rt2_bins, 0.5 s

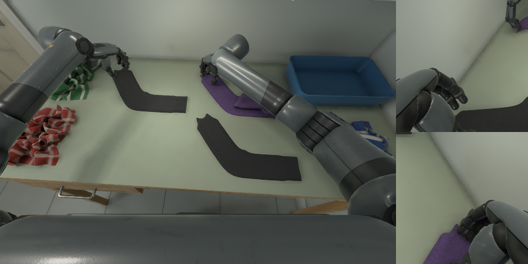R 704 -49 817, 1 0 -100, 87 49 1, 47, tips 17 16 124, 26 79 125, 6 79 125, -15 79 121. L 678 307 881, 8 -6 -100, -86 50 -10, 43, tips 17 -17 123, 26 -76 125, 6 -77 124, -15 -77 121. Base. Head 0 60. Camera 116 0 1371, 50 0 -87, 0 -100 0

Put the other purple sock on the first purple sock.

0 127 128 128 128 128 128 185 128 133 128 128 123 128 128 124 128 128 124 128 128 128 128 128 128 128 139 128 128 128 128 128 128 128 128 128 128 128 128 128 128 128 128 128
